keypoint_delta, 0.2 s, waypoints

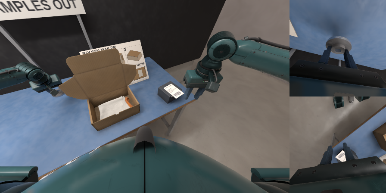R 204 316 279, -1 100 1, -100 -1 -1, 34. L -533 416 419, -29 88 37, -80 -1 -60, 41. Base. Head 0 49. Camera 528, 0 75 66, 100 0 0

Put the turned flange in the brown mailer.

R500500499500500501500500501 L516500520519500519492500492 B500495523 E500500
